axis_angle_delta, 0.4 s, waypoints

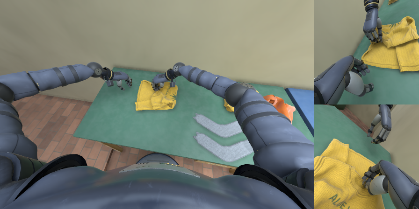R 603 27 840, 1 9 -100, 16 98 9, 0, tips 16 46 122, 22 59 126, 4 57 125, -13 52 122, -28 54 109. L 575 232 884, 2 -3 -100, -68 73 -4, 30, tips 15 -24 125, 21 -69 125, 4 -69 125, -12 -70 121, -28 -71 110. Base. Head 3 58. Camera 119 4 1414, 53 3 -85, 5 -100 0

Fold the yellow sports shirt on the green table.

right position: 0.0 -0.2 2.2; rotation: 0.31 0.85 -0.42 0.1; thumb: 0.1 1.2 -0.5; index: -0.1 -1.3 -0.5; middle: 0.0 -0.5 -0.2; ring: 0.0 0.0 0.0; little: 0.0 0.0 0.0
left position: 0.0 0.0 0.0; gripper: 3.0; thumb: 0.0 -0.1 0.0; index: 0.0 0.0 0.0; middle: 0.0 0.1 0.0; ring: 0.0 0.1 0.0; little: 0.0 0.1 0.0
base: 0.0 0.0 0.0
head: -0.2 0.0
